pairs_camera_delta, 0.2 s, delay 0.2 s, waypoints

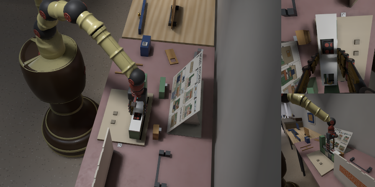R -14 92 1659, 2 61 79, -98 -13 12, 56. Base. Camera 1511, -2 -61 -79

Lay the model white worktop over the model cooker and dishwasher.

position x=-2 y=-2 z=+4 rotation rx=-0.4 ry=-0.4 rz=-0.1 grip=-10 | base forward=+0 left=+0 turn_left=+0.0
